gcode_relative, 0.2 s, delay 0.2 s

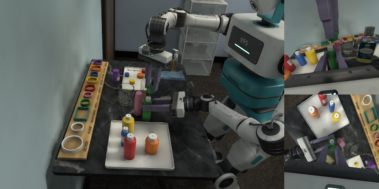R 536 -8 172, 0 0 -100, 60 -80 0, 29. L 555 -1 84, 86 -45 -24, -46 -89 0, 34. Base. Camera 848 784 710, -27 -78 -56, -96 28 7

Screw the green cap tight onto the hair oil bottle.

T1 G91 G1 X6.4 Y4.9 Z-8.2 A0.0 B0.0 C0.0 S16.9
T2 G91 G1 X0.0 Y0.0 Z0.0 A0.0 B0.0 C0.0 S24.0
